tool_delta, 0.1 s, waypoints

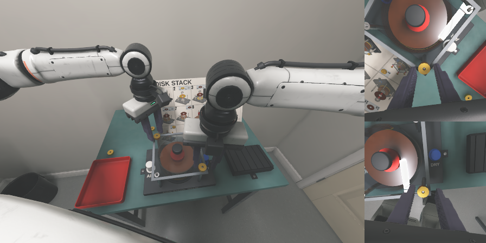R 68 352 173, 0 100 0, 99 0 -11, 42. L -101 356 294, 0 100 0, -61 0 -80, 36. Base. Head 15 45. Camera 1367, 0 71 71, 100 0 0

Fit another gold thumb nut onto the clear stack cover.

R540544472500500500500 L483513487500500478509 B500500500 E497500
